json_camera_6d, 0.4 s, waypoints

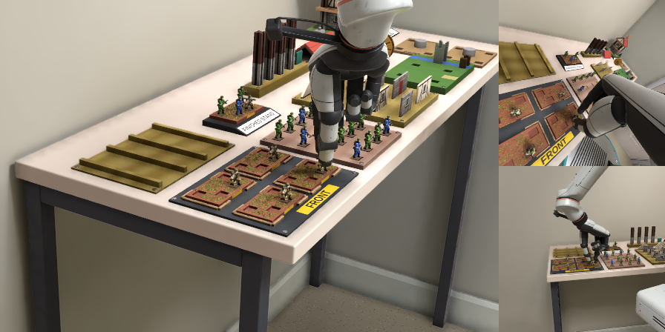R 110 -28 1214, -4 92 40, -3 -40 92, 4, tips 21 48 177, 22 85 179, 9 62 104, -14 57 93, -30 55 84. Camera 501, 5 -92 -40
{"arm": {"position": [0.110, -0.028, 1.214], "rotation": [-0.999, -0.029, -0.040, -0.025, -0.401, 0.916], "gripper": 0.004, "thumb": [0.021, 0.048, 0.177], "index": [0.022, 0.085, 0.179], "middle": [0.009, 0.062, 0.104], "ring": [-0.014, 0.057, 0.093], "little": [-0.030, 0.055, 0.084]}}

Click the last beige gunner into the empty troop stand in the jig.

{"arm": {"position": [0.112, -0.027, 1.215], "rotation": [-0.999, -0.029, -0.039, -0.024, -0.399, 0.917], "gripper": 0.000, "thumb": [0.021, 0.057, 0.177], "index": [0.024, 0.074, 0.179], "middle": [0.008, 0.062, 0.106], "ring": [-0.014, 0.057, 0.093], "little": [-0.030, 0.056, 0.085]}}
